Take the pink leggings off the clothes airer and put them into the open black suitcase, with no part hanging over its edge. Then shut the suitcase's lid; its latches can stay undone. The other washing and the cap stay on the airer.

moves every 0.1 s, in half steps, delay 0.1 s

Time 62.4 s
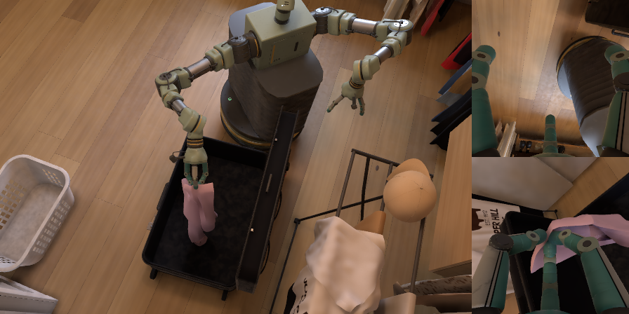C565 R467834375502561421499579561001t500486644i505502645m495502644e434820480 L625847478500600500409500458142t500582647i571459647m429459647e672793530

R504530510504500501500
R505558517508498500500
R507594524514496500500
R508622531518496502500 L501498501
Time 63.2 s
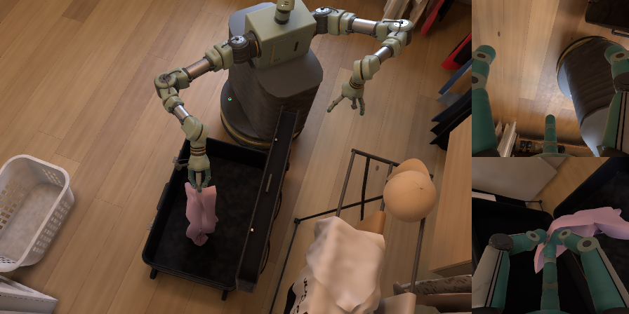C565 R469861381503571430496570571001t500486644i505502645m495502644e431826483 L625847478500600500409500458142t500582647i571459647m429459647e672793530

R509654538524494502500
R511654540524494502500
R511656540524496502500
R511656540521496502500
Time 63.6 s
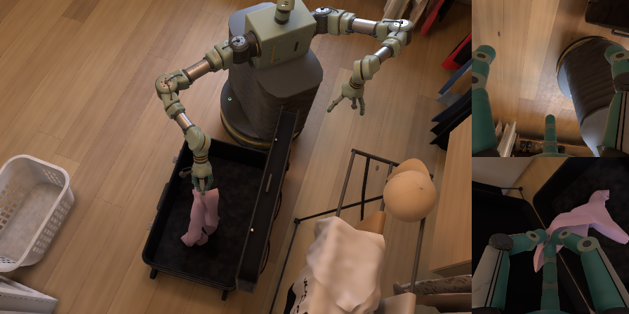C565 R471887387504580440493560580001t500486644i505502645m495502644e432829482 L625847478500600500409500458142t500582647i571459647m429459647e672793530

R511654543521496502500e526526466
R514652545521496502500e530528465
R515648553518496502500e533530462
R518646561518498502500e534538464
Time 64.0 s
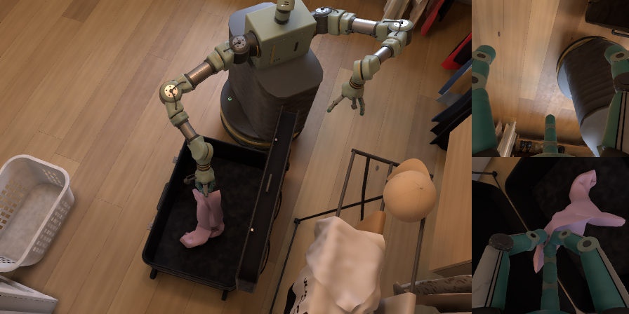C565 R472914394505587451491549587001t500486644i505502645m495502644e435834478 L625847478500600500409500458142t500582647i571459647m429459647e672793530

R519644568517498503500
R520642572517498503500
R520642572516498502500
R520642572516500502500
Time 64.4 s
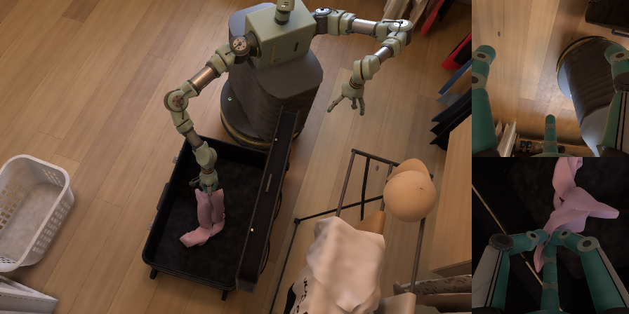C565 R475939404504592461489540591001t500486644i505502645m495502644e441841472 L625847478500600500409500458142t500582647i571459647m429459647e672793530

R522642574516500502500
R522642574516500502500
R520640572516500502500
R520636570516500502500e564590488
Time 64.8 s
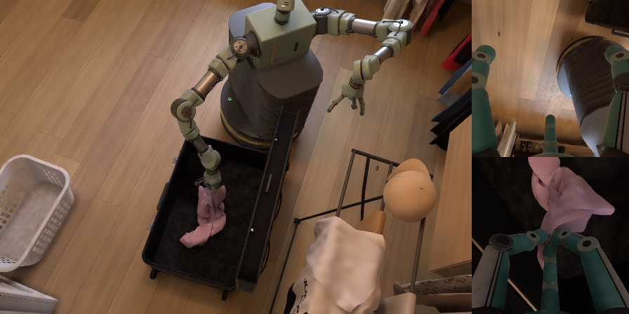C565 R479963416503595469488531594000t500486644i505502645m495502644e448853469 L625847478500600500409500458142t500582647i571459647m429459647e672793530

R520628564513502502500e565588495
R519618560510504502500e564586502
R518608555507506502500
R515602553507506502500
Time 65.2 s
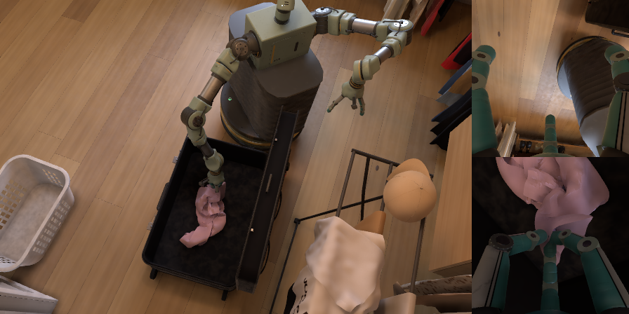C565 R482986427503597477489523597000t500486644i505502645m495502644e458867468 L625847478500600500409500458142t500582647i571459647m429459647e672793530

R515598550507506502500
R514594548506508500500
R512580541506508500500
R509564533
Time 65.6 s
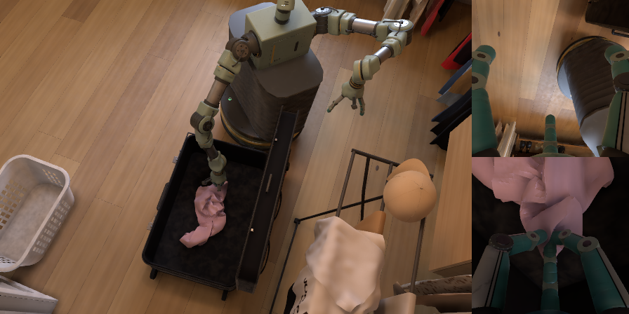C565 R484999435501598481492519598000t500486644i505502645m495502644e467881471 L625847478500600500409500458142t500582647i571459647m429459647e672793530

R507540521
R504522513
Rt500508496i487494491m512494492
Rt500499500i502502498m497502499
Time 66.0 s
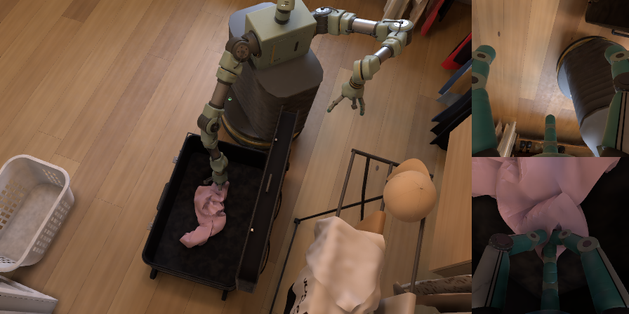C565 R485999440501599483495517598000t500486644i505502645m495502644e474889474 L625847478500600500409500458142t500582647i571459647m429459647e672793530

Rt500492502i513508502m486508502
Rt500490503i514509502m484509503
Ri512508503m487508503
Rt500497501i505504501m495504501
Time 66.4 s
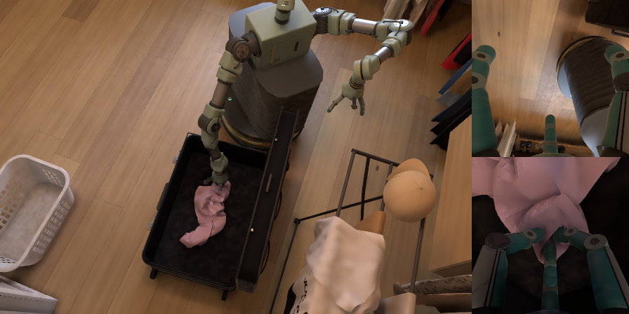C565 R486999440501598483495517598020t500480646i515508646m485508645e474889475 L625847478500600500409500458142t500582647i571459647m429459647e672793530

Ri502501500m499501500
hold
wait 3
R500498500
hold
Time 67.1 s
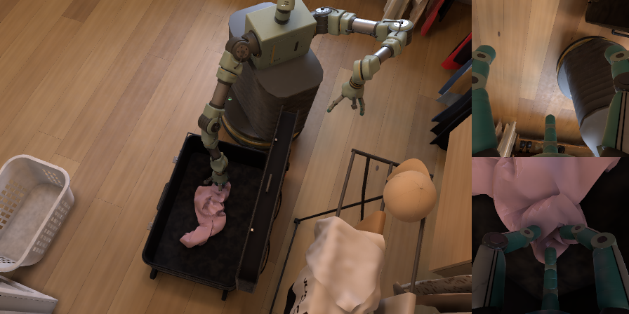C565 R486999440501598483495517598030t500477647i520511646m480512646e474889475 L625847478500600500409500458142t500582647i571459647m429459647e672793530

hold
R499496501
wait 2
R501494501
R501490501501500501500
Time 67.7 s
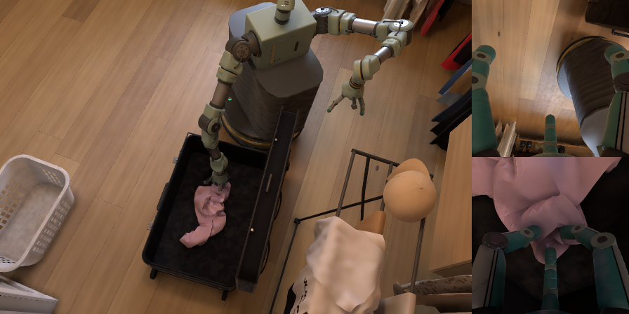C565 R485999440501598483495517598030t500477647i520511646m480512646e474890475 L625847478500600500409500458142t500582647i571459647m429459647e672793530

R503476500
R503460500504498501500t500498500i502501500m498501500e479464476
R504430496506496500500e462436464
R507402496510494502500t500496500i503502500m496502500
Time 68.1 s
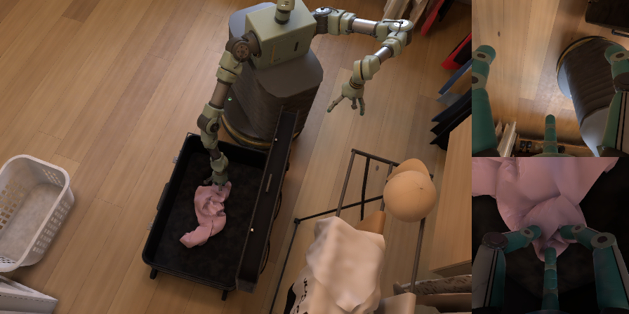C565 R486999440500599484494516598031t500476647i520512646m480512646e473887473 L625847478500600500409500458142t500582647i571459647m429459647e672793530

R510370493513492502500
R513350493514492500500t500497500i503502500m497502500
R514336489511492500500m498501500
R517332486508494500500t500498500i502501500e441376479
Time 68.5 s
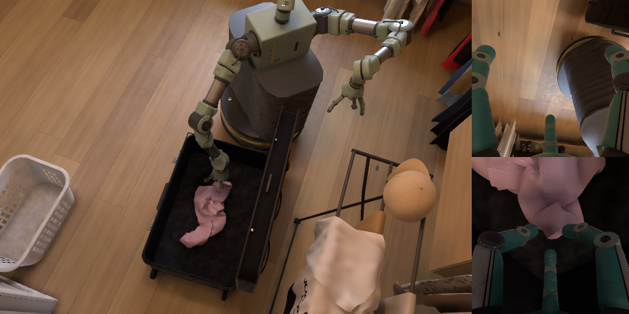C565 R487992438500599489490511599039t500473647i523514646m476514646e463871466 L625847478500600500409500458142t500582647i571459647m429459647e672793530

R521330482503496500500e444382491
R524332476497498500500e446392502
R529332472490500498500e452408511
R530332468487502498500e453414518
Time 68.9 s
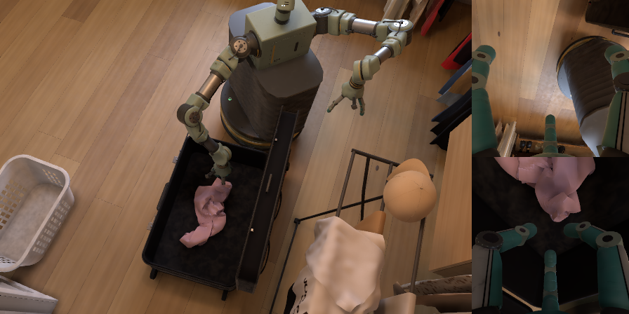C565 R490965435500600491488509599042t500471647i525515646m475514646e453851464 L625847478500600500409500458142t500582647i571459647m429459647e672793530

R532332464484504498500e459424521
R532334464483504497500e463432522
R532334464482504498500
R532334464482504498500
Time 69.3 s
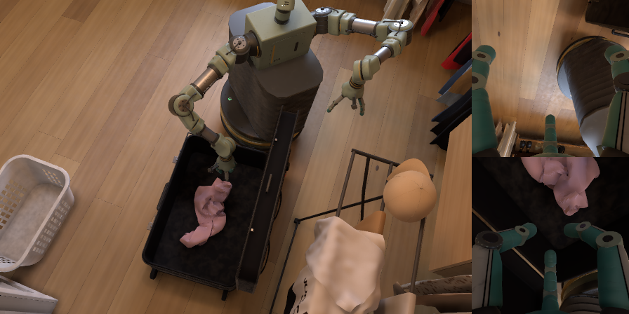C565 R495938429502598482490518598042t500471647i525515646m475514646e445838468 L625847478500600500409500458142t500582647i571459647m429459647e672793530

R533334462482504498500
R533334462482504498500
R532334464482504498500
R532334464482504498500e506446497
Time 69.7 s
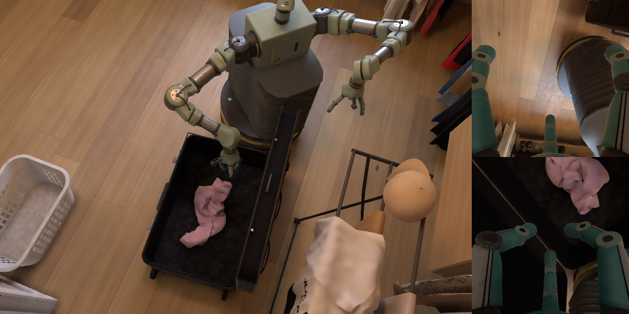C565 R500911422502596472492528596042t500471647i525515646m475514646e441829471 L625847478500600500409500458142t500582647i571459647m429459647e672793530

R532334464482504498500
R532334464479504498500
R532334464479504498500
R532334464482504498500
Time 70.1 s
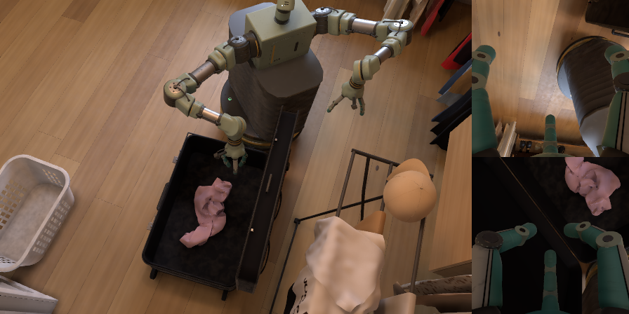C565 R505883416503592461495539592042t500471647i525515646m475514646e442821471 L625847478500600500409500458142t500582647i571459647m429459647e672793530

R532336464482504498500
R536338465482504498500
R544348465480504500500e548428478
R557362464479504498500e558428474
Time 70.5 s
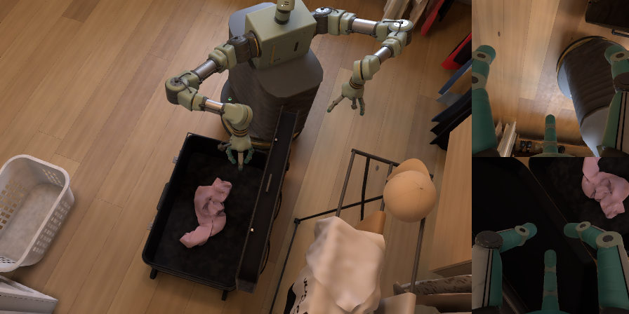C565 R511857409503588452498548587042t500471647i525515646m475514646e446812469 L625847478500600500409500458142t500582647i571459647m429459647e672793530

R577388461480504500500e573434466
R594416462482504498500e584444460
R605444465482502498500e594454456
R606464469484502498500
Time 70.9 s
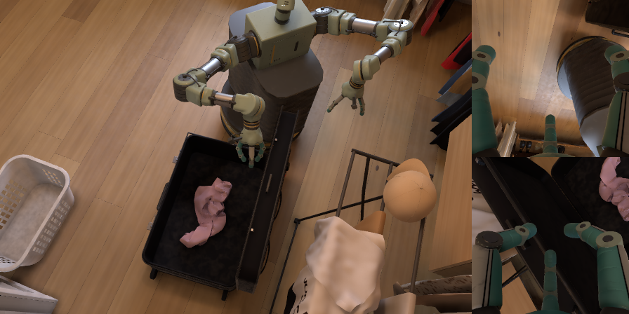C565 R522837402502582442500558582042t500471647i525515646m475514646e457800464 L625847478500600500409500458142t500582647i571459647m429459647e672793530

R589480477487500498500
R568488484490500498500
R541492491
R523494497
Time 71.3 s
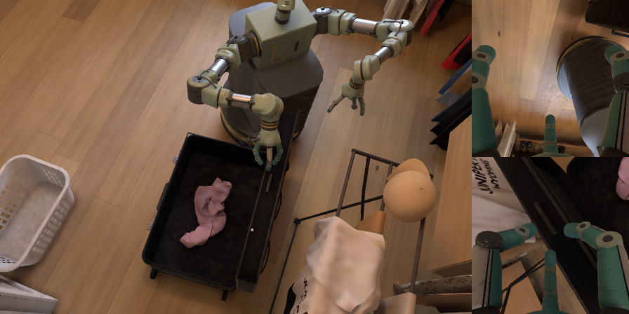C565 R537832398502577437501563577042t500471647i525515646m475514646e470795458 L626847478500600500409500458142t500582647i571459647m429459647e672793530

hold
hold
hold
R500502497
R500510489
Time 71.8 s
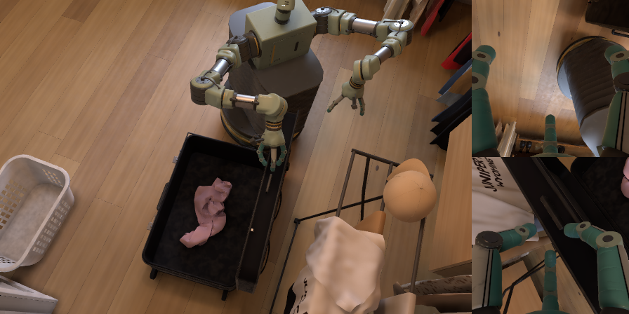C565 R540832397503576435501565576042t500471647i525515646m475514646e472795457 L625847478500600500409500458142t500582647i571459647m429459647e672793530

R500530472
R499546456
R499556450
R496552453
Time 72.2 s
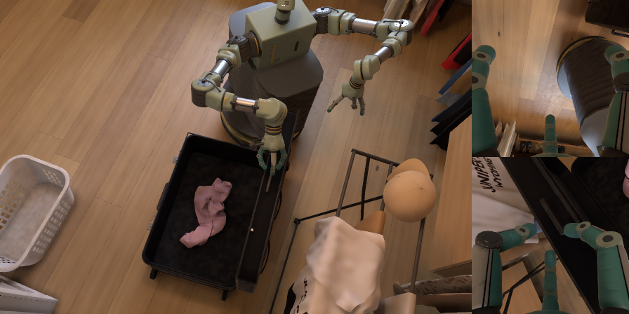C565 R540836393503576435501565576042t500471647i525515646m475514646e473798456 L625847478500600500409500458142t500582647i571459647m429459647e672793530

R491542465499502499500
R485532476499506499500
R470520490497512494500
R458510502497520491500
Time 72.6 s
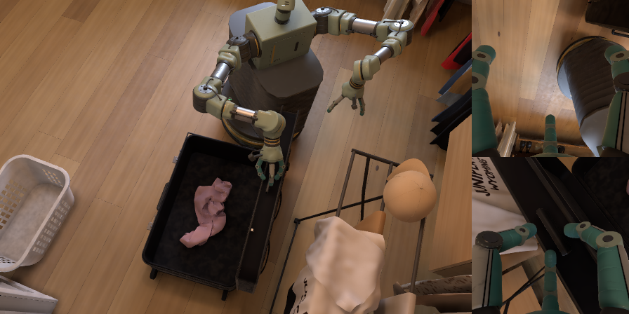C565 R539844386502576435502564576042t500471647i525515646m475514646e473803454 L625847478500600500409500458142t500582647i571459647m429459647e672793530

R440504511497530486500
R426500516497536483500
R415502519499542482500
R409504519499542482500
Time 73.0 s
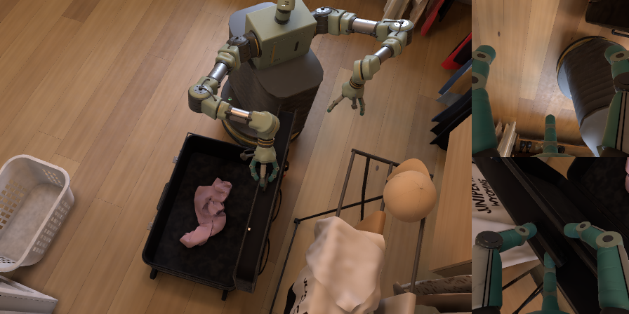C565 R530846386498575434517565574044t500471647i525515646m473515647e468806456 L626847478500600500409500458142t500582647i571459647m429459647e672793530

R408506520499544479500
R406508521499544479500m503499500
R404512524500544477500
R402516526500542477500
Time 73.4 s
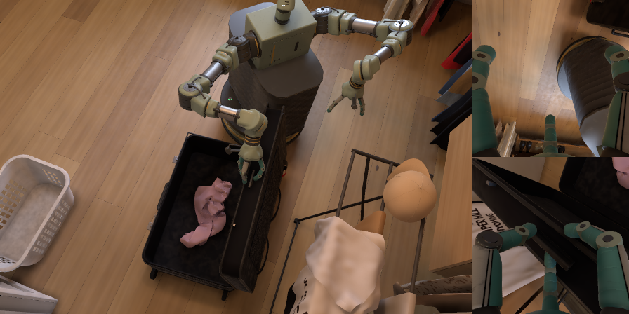C565 R515848389491576435543562566044t500471647i525515646m473515647e458809460 L625847478500600500409500458142t500582647i571459647m429459647e672793530

R398522527502542476500m502499499
R394526528502542476500m501500499
R386534530503540475500m499500500
R381540532503540475500t500498499i502501500m497501500
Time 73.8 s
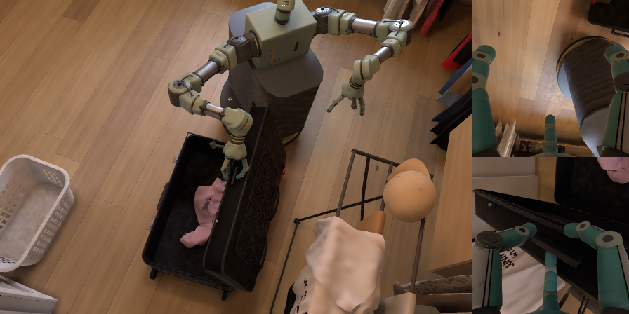C565 R498851393487578438565554554042t500471647i525515646m476514646e447814467 L625847478500600500409500458142t500582647i571459647m429459647e672793530

R374548534503536475500
R372554535503534475500t500497500i503502500m496502500
R375560535502530476500i501502500
R378564535499526476500t500496500i503503500m496502500
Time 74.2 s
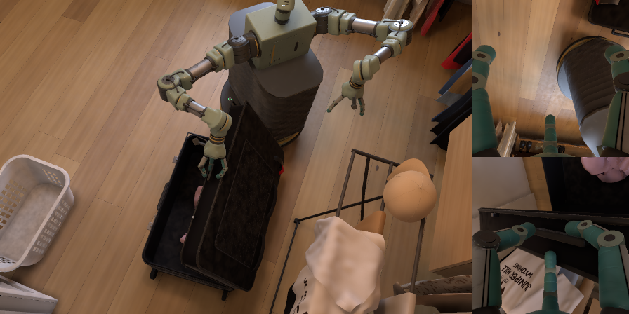C565 R477860398486581443582542539047t500469646i528515647m473515646e434822479 L625847478500600500409500458142t500582647i571459647m429459647e672793530

R382570534497520477500t500497500i502503500
R385576534496516476500t500496500i503504500m497502500e451544596
R389580533493514479500i502504500e458546594 Le497504497
R395584533490512479500t500496500i503505500m497502500
